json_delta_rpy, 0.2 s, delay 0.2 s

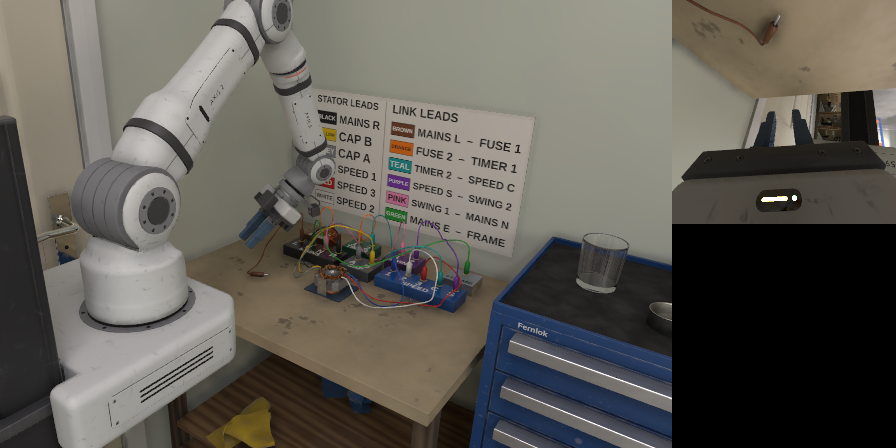R 448 140 122, -55 42 -72, -37 -90 -24, 23. Base. Camera -376 -642 602, 78 52 -36, 56 -82 3

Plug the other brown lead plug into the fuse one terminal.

{"arm": {"position": {"x": 2.5, "y": 5.5, "z": -2.0}, "rotation": {"roll": -0.3, "pitch": -1.4, "yaw": 8.1}}}
